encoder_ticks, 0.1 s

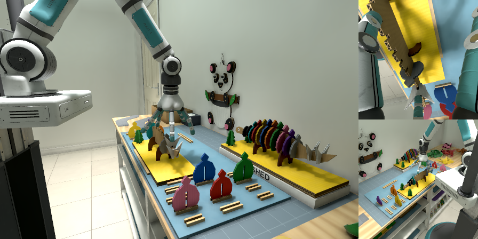R joints -10 25 121 8 34 58, 493 93 152, -2 7 -100, 57 -82 -7, 158, tips 0 -91 147, 111 -36 131, 53 73 147, -53 74 146, -109 -35 133. Torso joints 750. Base. Camera 434 -670 371, 12 97 -22, 99 -13 -1
1939,2338,3424,2135,2437,2713,158,0,-91,147,111,-36,131,53,73,147,-53,74,146,-109,-35,133,750,0,0,2048

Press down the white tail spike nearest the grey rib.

1926,2340,3428,2101,2423,2754,158,0,-90,147,113,-37,129,52,73,146,-52,72,147,-112,-36,129,750,0,0,2048
